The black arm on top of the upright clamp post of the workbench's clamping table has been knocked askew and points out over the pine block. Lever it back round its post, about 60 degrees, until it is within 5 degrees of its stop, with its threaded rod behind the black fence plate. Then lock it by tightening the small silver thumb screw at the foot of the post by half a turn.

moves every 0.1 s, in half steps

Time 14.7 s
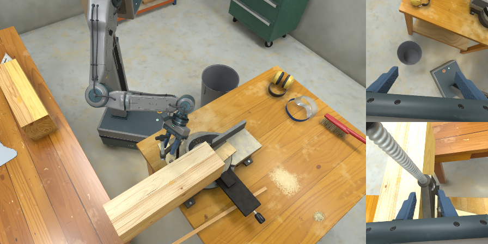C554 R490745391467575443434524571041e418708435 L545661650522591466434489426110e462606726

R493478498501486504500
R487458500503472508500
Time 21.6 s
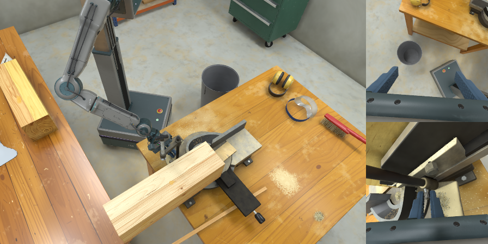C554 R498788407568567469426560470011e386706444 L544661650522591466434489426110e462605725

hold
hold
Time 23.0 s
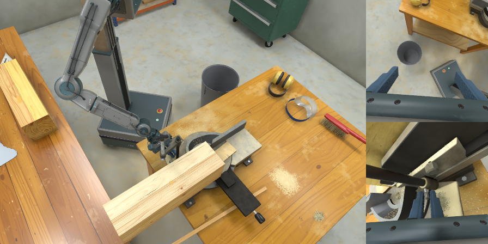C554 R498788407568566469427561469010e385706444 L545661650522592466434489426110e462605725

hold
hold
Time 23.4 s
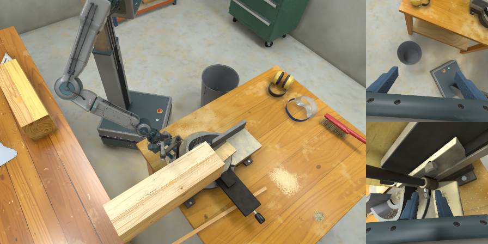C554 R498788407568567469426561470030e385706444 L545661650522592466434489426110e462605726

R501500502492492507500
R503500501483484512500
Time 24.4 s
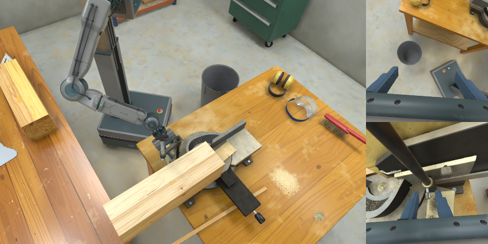C554 R498789407550575457420520443030e390711447 L545661650522592466434489426110e462605726

R496498499475500537500
R496498499473500537500
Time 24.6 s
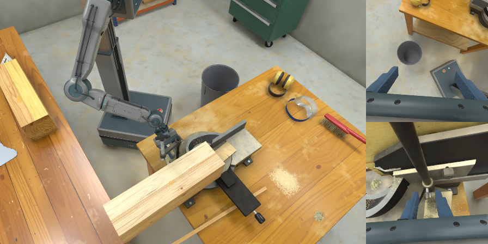C554 R498789407541577451419507442030e392715449 L545661650522592466434489426110e462605726

R497496499472500535500
R497496497472500535500
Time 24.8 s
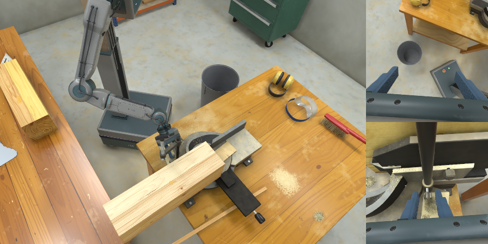C554 R498789407533576445419493442030e395719453 L545661650522592466434489426110e462605726

R495498498475502537500
R495498498473502537500
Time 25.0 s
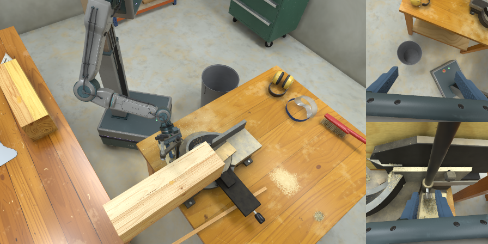C554 R498789407525575439420480443030e399723456 L545661650522592466434489426110e462605726

R497498499473500537500
R497498499473500537500
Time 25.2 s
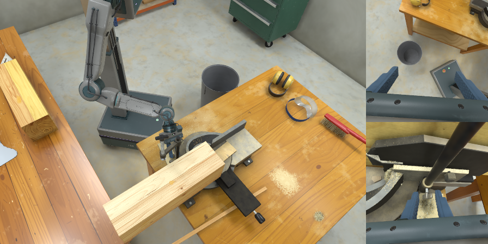C554 R498789407516572433423466445030e403727461 L545661650522592466434489426110e462606726

R496496499475500537500
R496496499474500535500
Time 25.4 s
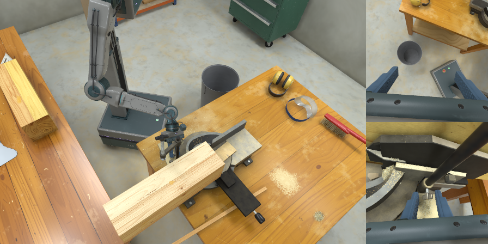C554 R497788406509568427428454448030e407730465 L545661650522592466434489426110e462606726

R495496498472500535500
R496496499472500535500
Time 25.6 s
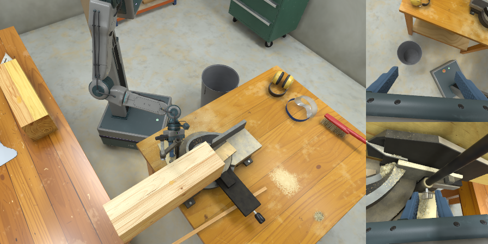C554 R497788406502563422433443452030e410732469 L545661650522592466434489426110e462606726

R497496499473500537500
R497496499476502534500
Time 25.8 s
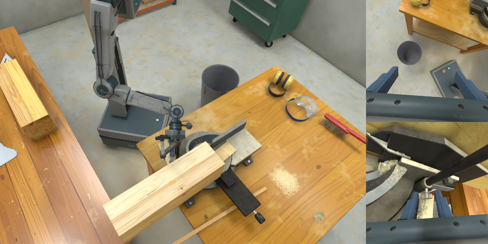C554 R497788406495556417440432457030e414735473 L545661650522592466434489426110e462606726

R497496499483500523500
hold
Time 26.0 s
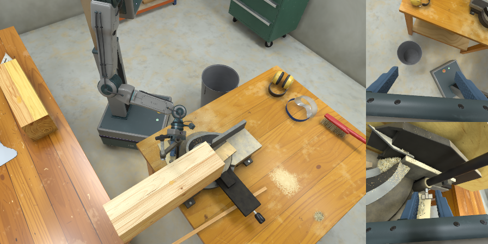C554 R497788406490550414447425462030e418736475 L545661650522592466434488426110e462606726

R498498501497500503500
R498498501500500500469
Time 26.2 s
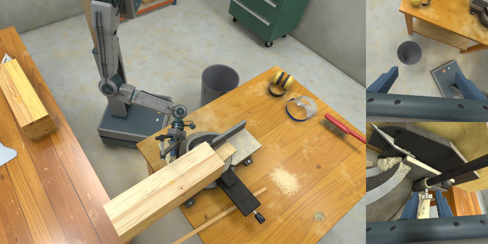C554 R497788406490549413448423463030e418736476 L545661650522592466434488426110e462606726

hold
hold
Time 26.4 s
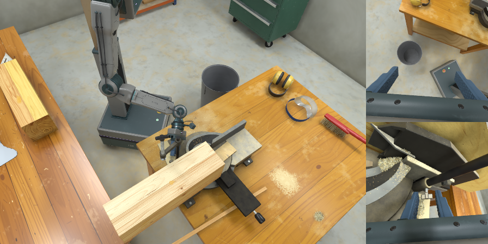C554 R497788406490549414448423463030e418737476 L545661650522591466434489426110e462606726

hold
hold
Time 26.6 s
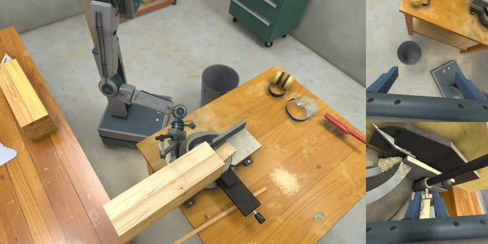C554 R497788406490549414448423463021e418737476 L545661650522591466434488426110e462606726

hold
R497500499501500497500
R497500499510500486500
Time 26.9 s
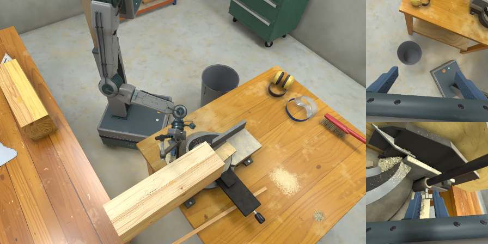C554 R497788406490549414448423462021e418736476 L545661650522592466434488426110e462606726

R499500498520500474500
R500502500525500463500
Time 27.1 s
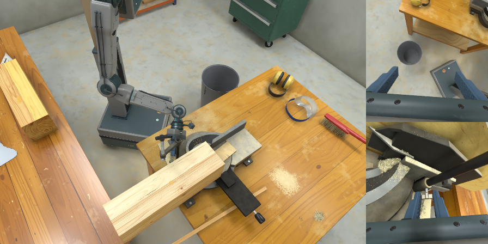C554 R497788406493554416443429459021e416735474 L545661650522591466434488426110e462606726

R500502500528500460500
R500502500528500460500
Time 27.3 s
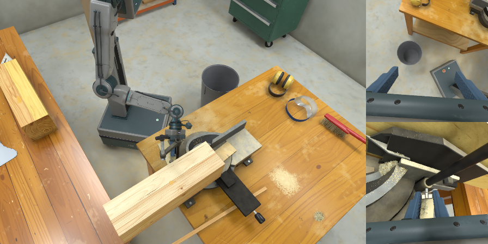C554 R497788406500561421435440454021e412733470 L545661650522591466434488426110e462606726

R500502500528500460500
R500502500529500462500
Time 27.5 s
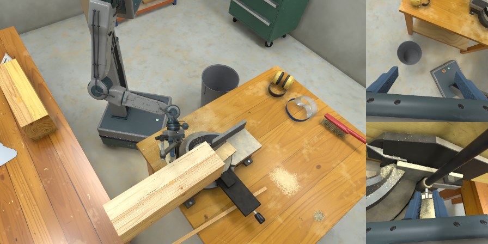C554 R497788407507567426428452450021e407730466 L544661650522591466434488426110e462606726

R503502501529500462500
R503502501528500460500
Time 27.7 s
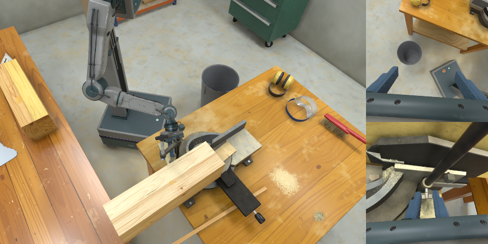C554 R497788407515571432424464446021e403727461 L544661650522591466434488426110e462606726

R503502501528498460500
R503502501530498459500
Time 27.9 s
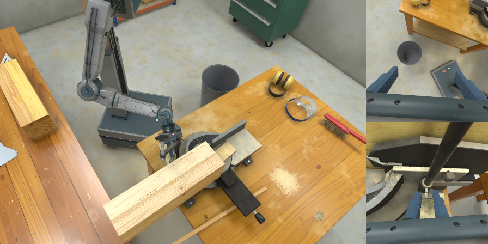C554 R498788407523575438420478444021e399723457 L544661650522591466434488426110e463605726

R503502501528498460500
R503502503528498460500
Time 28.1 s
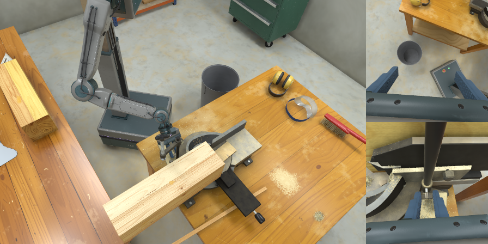C554 R498788407533576444418493443021e395719453 L544661650522591466434488426110e463605726

R503502503528498465500
R503502503519498476500
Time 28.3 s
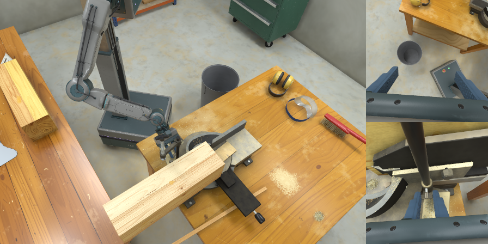C554 R498788407541576450418506442021e392715450 L544661650522591466434489426110e463606726

hold
R503500501506500494500
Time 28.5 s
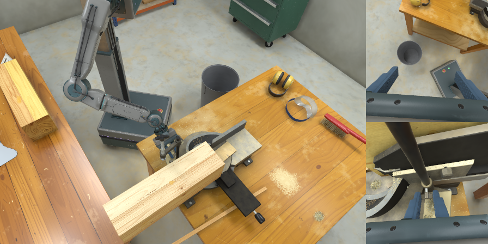C554 R498788407544576452419511443022e391713448 L544661650522591466434489426110e462605726

hold
hold
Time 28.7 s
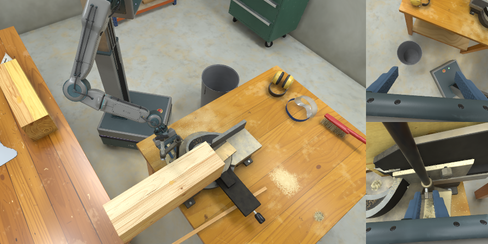C554 R498788407545576453419512443022e391713448 L544661650522591466434489426110e462605726

R500498500500500500500
hold
hold
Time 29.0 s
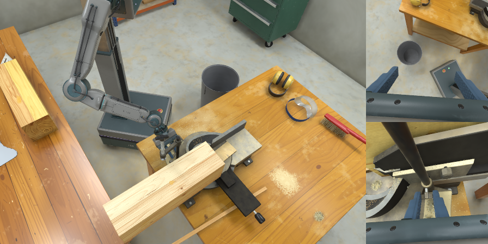C554 R498788407545576453419512443022e391713448 L544661650522592466434489426110e462605726

hold
hold
R498498501
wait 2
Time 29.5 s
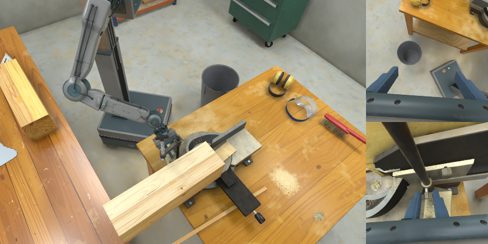C554 R498788407545576453419512443022e391713448 L545661650522592466434489426110e462605726

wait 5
R498498501500500500510
R498498501500500500509
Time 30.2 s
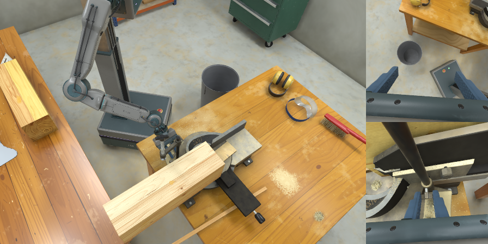C554 R498788407545576453419512443022e391713448 L545661650522592466434489426110e462605726

hold
hold
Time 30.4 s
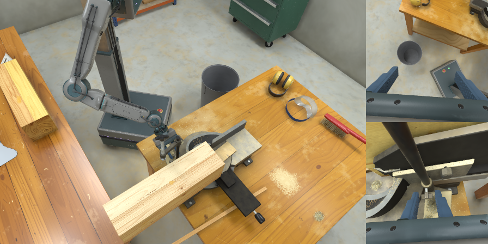C554 R498788407545576453419512443032e391713448 L545661650522592466434489426110e462605726

hold
hold
R496494501
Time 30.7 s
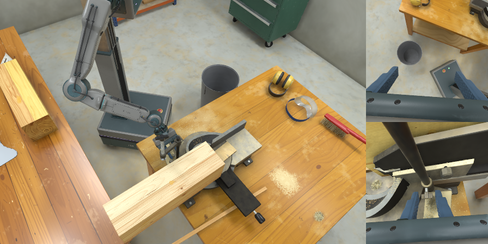C554 R498788407545576453419512443031e391713448 L545661650522592466434489426110e462605726

R490474512501500497500
R479450525501500497539
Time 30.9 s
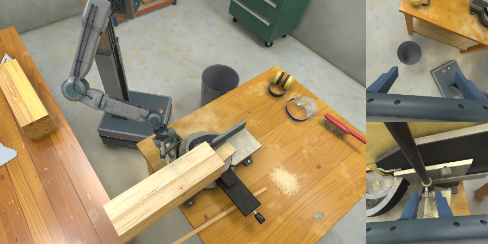C554 R497786408545576453419513443031e390712447 L545661650522592466434488426110e462605726

R466424542
R457414552
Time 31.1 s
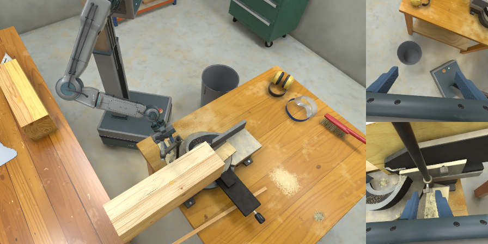C554 R494780412545576453419513443037e386706444 L545661650522592466434488426110e462605726

R466434542
R481464524
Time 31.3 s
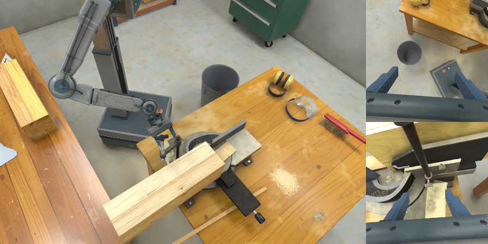C554 R491774416545576453419513443070e383699439 L544661650522591466434489426110e462606726

R494488508
hold
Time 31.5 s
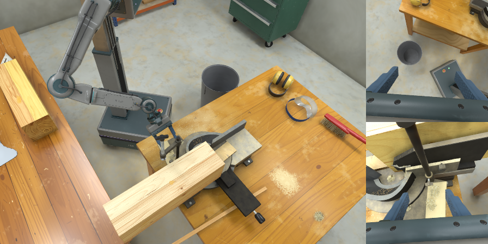C554 R491773416545576453419513443070e382697438 L544661650522591466434488426110e462605726

hold
hold
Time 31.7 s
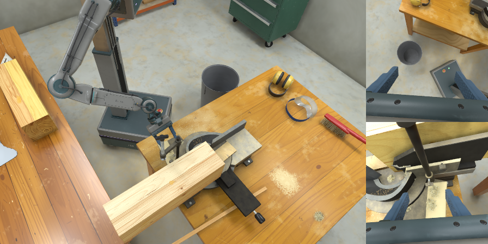C554 R491774416545576453419513443070e382697438 L545661650522592466434488426110e462605726

hold
hold
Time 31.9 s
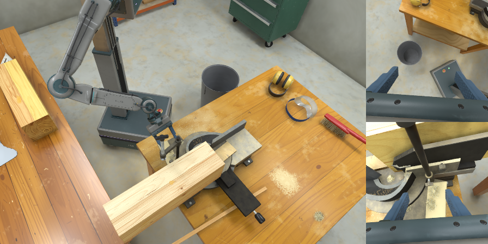C554 R491773416545576453419513443070e382697438 L545661650522592466434489426110e462605726

hold
hold
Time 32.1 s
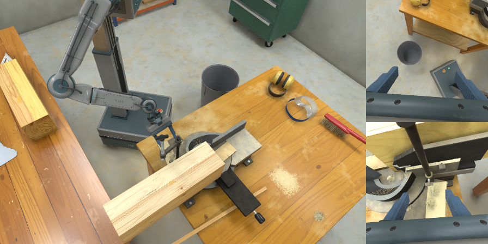C554 R491773416545576453419513443070e382697438 L544661650522591466434489426110e462605726

hold
hold
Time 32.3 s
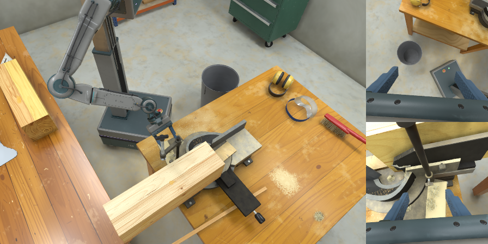C554 R491774416545576453419513443070e382697438 L545661650522592466434488426110e462605726

hold
hold
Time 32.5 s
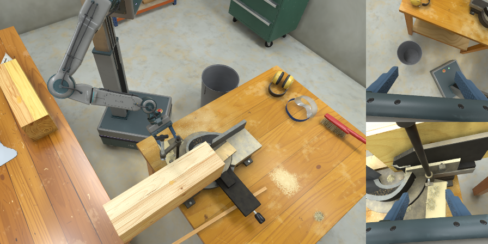C554 R491774416545576453419513443070e382697438 L545661650522592466434489426110e462605726

hold
hold
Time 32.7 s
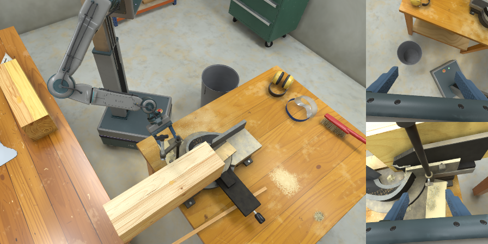C554 R491773416545576453419513443070e382697438 L545661650522592466434489426110e462605726

hold
hold
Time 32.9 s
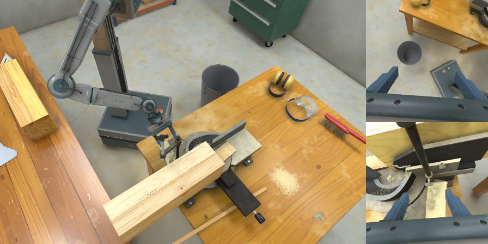C554 R491773416545576453419513443070e382697438 L545661650522592466434488426110e462605726

done
